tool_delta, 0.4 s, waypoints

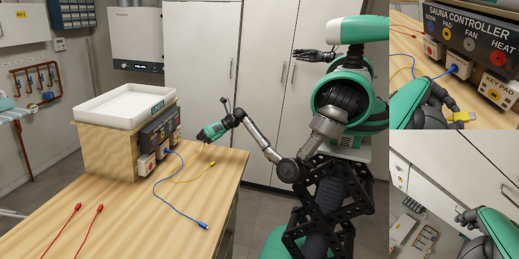R 615 258 1626, -100 2 -3, -3 2 100, 96, tips 15 -12 123, 21 106 124, 4 106 125, -13 107 122, -28 104 102. L 39 580 1144, -44 74 51, 75 -1 66, 2, tips 15 -36 123, 17 -60 125, 7 -44 63, -10 -43 56, -22 -42 51. Base. Camera 1540, 1 43 91, 100 -1 0

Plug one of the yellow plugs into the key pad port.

R500500500500501500500 L510507520531499467499t504479492i502521491m500500500r500500500l500500500 B500500500
